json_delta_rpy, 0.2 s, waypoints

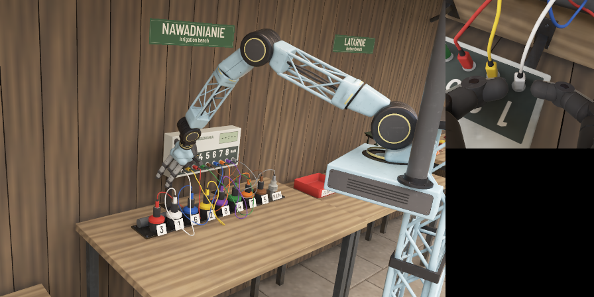R 933 -35 232, 42 -40 -82, 19 92 -35, 26, tips 0 -26 157, 30 108 169, 0 23 160, -30 110 168. Camera -219 1373 868, 53 -80 -28, -82 -57 8

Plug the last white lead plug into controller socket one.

{"arm": {"position": {"x": -24.4, "y": 15.4, "z": 35.7}, "rotation": {"roll": 0.0, "pitch": 0.1, "yaw": 0.0}, "thumb": {"thumb_x": 0.0, "thumb_y": -0.5, "thumb_z": -0.1}, "index": {"index_x": 0.0, "index_y": 13.2, "index_z": -9.1}, "middle": {"middle_x": 0.0, "middle_y": 1.4, "middle_z": 0.0}, "ring": {"ring_x": 0.0, "ring_y": 12.1, "ring_z": -9.4}}}
